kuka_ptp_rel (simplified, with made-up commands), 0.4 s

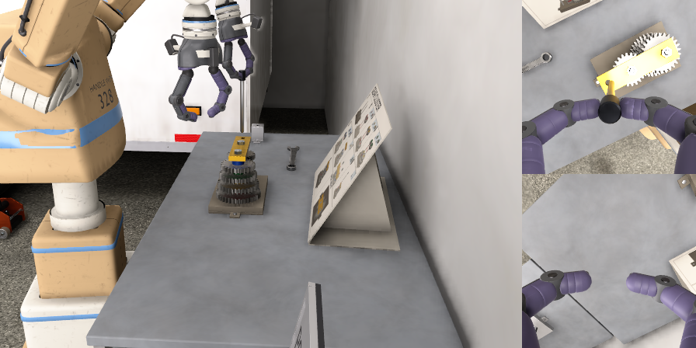R joints 153 33 -118 122 -72 47 133, 302 -247 291, 0 0 -100, 76 65 0, 28, tips 0 -23 130, 0 22 131. L joints 140 21 -112 104 -64 31 -128, 408 136 287, 21 -16 -97, -59 -81 0, 12, tips 0 15 130, 0 -13 130. Torso joints 485. Base. Camera 296 -1227 562, 11 93 -36, 99 -11 1

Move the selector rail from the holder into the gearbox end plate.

R: GRIP(28.3)
L: PTP_REL {A1 -2.48, A2 0.66, A3 -0.57, A4 3.24, A5 1.16, A6 -4.73, A7 1.54}
L: GRIP(0.0)
